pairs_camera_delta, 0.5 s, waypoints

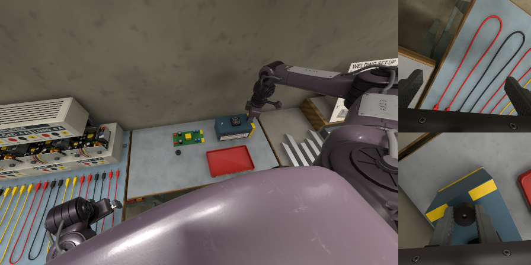R 273 -74 786, 0 53 85, -26 82 -51, 27. L -355 306 533, -18 49 85, -83 39 -40, 110. Base. Camera 746, 0 -53 -85

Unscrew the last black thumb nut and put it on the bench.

R: position x=+0 y=+0 z=+0 rotation rx=-0.1 ry=-32.3 rz=-51.8 grip=-10 | L: position x=+0 y=+0 z=+0 | base forward=+0 left=+0 turn_left=+0.0
